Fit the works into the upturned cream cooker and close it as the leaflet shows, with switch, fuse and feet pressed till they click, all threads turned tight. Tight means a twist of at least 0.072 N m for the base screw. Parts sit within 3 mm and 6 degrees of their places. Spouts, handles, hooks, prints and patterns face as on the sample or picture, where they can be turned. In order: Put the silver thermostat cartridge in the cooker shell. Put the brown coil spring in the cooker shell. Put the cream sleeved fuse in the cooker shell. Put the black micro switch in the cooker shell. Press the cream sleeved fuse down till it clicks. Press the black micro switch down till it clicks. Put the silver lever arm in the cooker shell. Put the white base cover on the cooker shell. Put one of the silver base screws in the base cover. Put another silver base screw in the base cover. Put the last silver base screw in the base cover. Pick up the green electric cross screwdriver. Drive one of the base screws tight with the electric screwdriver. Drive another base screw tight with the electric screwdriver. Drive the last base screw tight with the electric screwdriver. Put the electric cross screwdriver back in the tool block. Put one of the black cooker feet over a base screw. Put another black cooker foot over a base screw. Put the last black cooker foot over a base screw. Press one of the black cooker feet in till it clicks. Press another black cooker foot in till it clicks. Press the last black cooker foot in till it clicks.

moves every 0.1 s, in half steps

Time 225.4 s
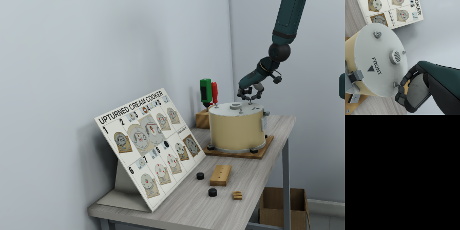C514 R572581602512589544404500527000t518536606i519555608m507544567e620452548

R498500498
R498500498
R496502497500498500500
R496502497
R498502498
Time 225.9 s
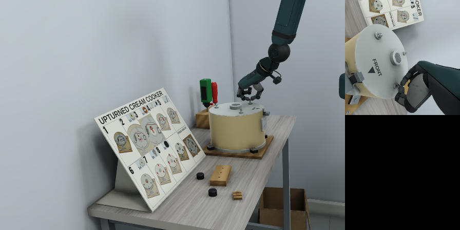C514 R571581601512589544404500526000t518536606i519555608m507544567e619452548

R498502498
R498504498
hold
hold
hold
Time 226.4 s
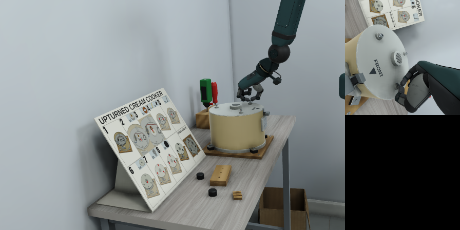C514 R571581601512589544404500526000t518536606i519555608m507544567e619452548

R500498500
R500494500
R500494500
R502494502
R501496504
